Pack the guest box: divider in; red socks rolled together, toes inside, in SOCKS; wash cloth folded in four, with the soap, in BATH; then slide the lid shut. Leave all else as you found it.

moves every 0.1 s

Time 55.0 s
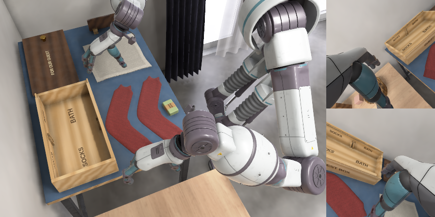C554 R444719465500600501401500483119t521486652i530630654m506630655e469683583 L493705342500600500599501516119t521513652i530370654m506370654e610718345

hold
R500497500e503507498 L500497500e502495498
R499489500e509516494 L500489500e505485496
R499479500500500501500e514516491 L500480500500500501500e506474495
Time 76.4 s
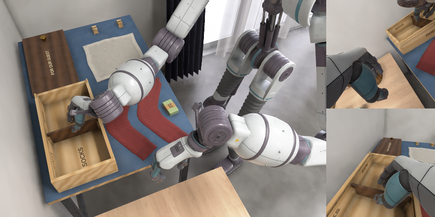C554 R416734408454587481464501593030t521533653i530583655m506583654e505712489 L506721351500600500592500538048t521476653i530408655m506408654e638707360

R512465510502496499500t500495500i500505500m500506500
R514472516505491498500t500491500i500508500m500509500
R516481523509486497500i500507500
R517487526512481496500 L498500503
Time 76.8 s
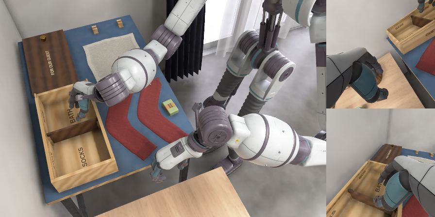C554 R422722414458589481453497588045t521525653i530590655m506591654e503713496 L506721351500600500592500538048t521476653i530408655m506408654e638707360

R518494529513478495500e488505547 L492504514500497500500
R519496530513477494500e487503550 L484507525500493500500
R519498531513477494500 L480510533500491500500
R518498531513478494500 L479510534499490500500
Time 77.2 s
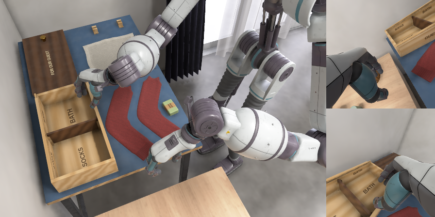C554 R430720426469594487427486567048t521524653i530592655m506592654e498715516 L501723359500600501589500545048t521476653i530408655m506408654e631713366

R519500530513478494500 L480510534499490500500
R520502530512478494500e492495548 L480509533500491500500
R522508532509479493500e496496552 L480510533500491500500
R524513536507480491500 L480510533500491500500
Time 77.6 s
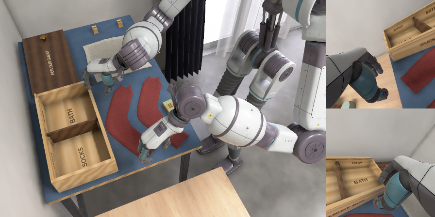C554 R439720439480598495409483539048t521524653i530592655m506592654e496713536 L493727373500600500582500557048t521476653i530408655m506408654e620720376

R526520538505482490500 L480511534499491499500
R526522537504483490500 L480510533499491500500
R527526536504483489500e513495556 L480510533500491500500
R524524533503484490500e510491553 L482510531500491500500
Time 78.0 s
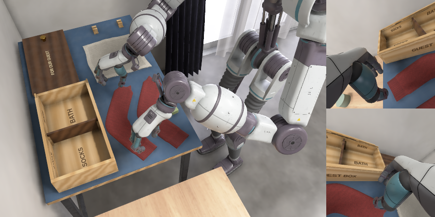C554 R451729454494600499401495514048t521524653i530592655m506592654e500713559 L485732387500600500574500568048t521476653i530408655m506408654e608726388

R515515521502490494500 L488505520
R506506509
R501500500500500499500 L499500499
hold
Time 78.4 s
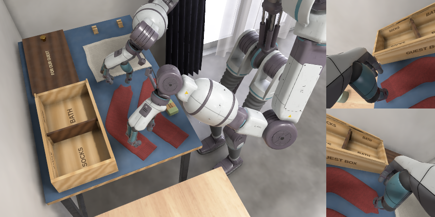C554 R455733460499600500400499504048t521524653i530592655m506592654e502711568 L481733392500600500570500571048t521476653i530408655m506408654e604728393

R500504499 L500504499
R500519501 L500518498
R502536502 L501535497500499500500
R504544502 L502544496
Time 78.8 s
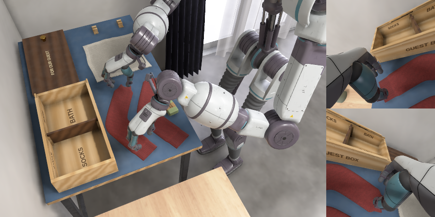C554 R455741460500600500400500505048t521524653i530592655m506592654e505713569 L481741391500600500570500571048t521476653i530408655m506408654e607729394

R503540502e512504509 L501539496e515503503
R502532501 L501531498e512501501
R500524501 L500524500
R500513500 L500513500
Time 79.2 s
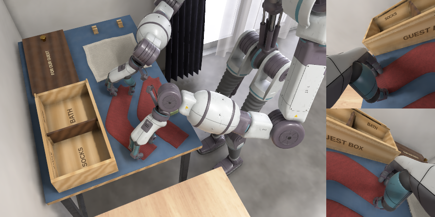C554 R456754460500600500400500505047t521523653i529592655m506592654e509714571 L481754390500600500570500572047t521476653i529409654m506408654e612730395

hold
Lm500499501
R500507500t500500501 Lt500501501
hold
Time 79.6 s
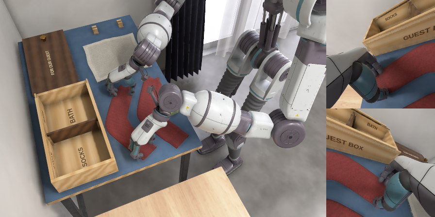C554 R456754460500600500400500505047t521524653i530592655m506592654e509714571 L482754390499600500570501572047t522475653i530408655m506408654e612729395

Rt500502501i500497500m500498501 Lt500499501i500502500m500502501
Rt500504500i500495500m500496501 Lt500496500i500505500m500504500
Rt500505500 Lt500496500m500505500
Ri500495500m500495500 Lt500495500i500505500m500505500
Rt500505500i500495500m500495500 Li500505500m500504500
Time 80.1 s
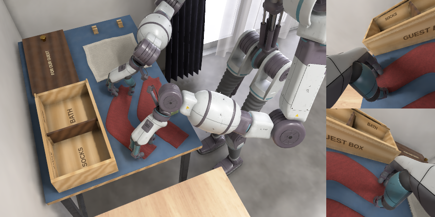C554 R457754460500600500400500505041t521526653i530588655m506588654e509714571 L482754390499600500570501572041t522474653i530412655m506413654e612730395

Rt500505500i500495500 Li500505500m500504501
Rt500501500i500495500m500496500 Lt500495500i500505500m500504501
Ri500495500m500496501 Li500505500m500504500
Ri500495500m500496501 Lt500495500i500505500m500505500
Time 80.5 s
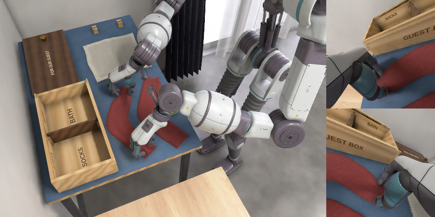C554 R457754460500600499400500505035t521527653i529583655m506582654e509714571 L482754390499600500570500572033t522471654i529417654m506418654e612730395

Ri500495500m500496500 Lt500494500i500505500m500504500
Ri500495500m500495500 Li500505500m500504500
Ri500495500m500495500 Lt500497499i500505500m500504500
Ri500495500 Lt500499499i500505500m500504500
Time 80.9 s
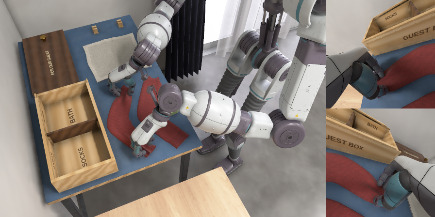C554 R456754460500600499400500505029t521527653i529577655m506576654e509714571 L482754390499600501570500572024t521468654i529423654m506423654e612730395

Ri500495500m500496500 Li500505500m500504500
Ri500495500m500496500 Li500504500m500504500
Rt501501500i501495500m500496500 Li500504500
Ri501495500m500496501 Li501504501m500504501
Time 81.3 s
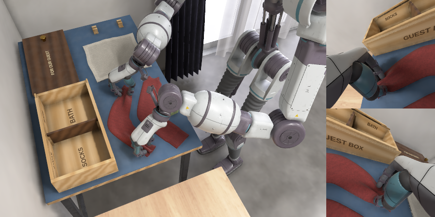C554 R456754460500600499400500505024t521527653i529571655m506571654e509714571 L482754390499600500570501572019t521468653i529429654m506428654e612730395

Ri500495500m500496501 Li501504501
Ri500495500m500496500 Li500505500m500504500
Ri500495500m500495500 L500507501i500506499m500504500
Ri500495500m499496500 Li500501499m500504500
